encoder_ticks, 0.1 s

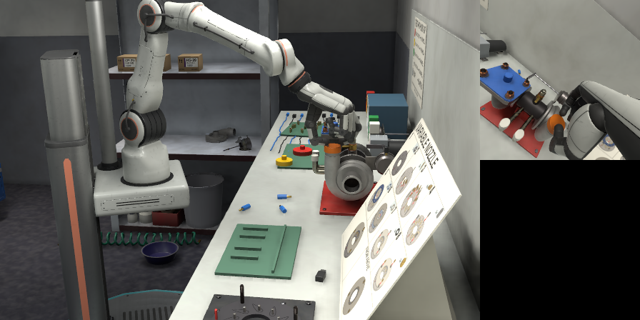R joints 46 10 100 21 43 -61, 558 -380 1002, 6 -2 -100, 96 -28 7, 10, tips 24 45 153, 25 90 156, 9 62 105, -14 57 93, -30 56 83. Torso joints 427. Base. Camera 27 -1835 1450, 17 94 -30, 98 -19 -3
2568,2164,3186,2284,2539,1357,10,24,45,153,25,90,156,9,62,105,-14,57,93,-30,56,83,427,0,0,2048

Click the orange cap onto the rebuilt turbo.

2569,2155,3195,2280,2540,1361,9,24,47,153,25,85,154,9,62,102,-14,57,91,-30,56,82,426,0,0,2048
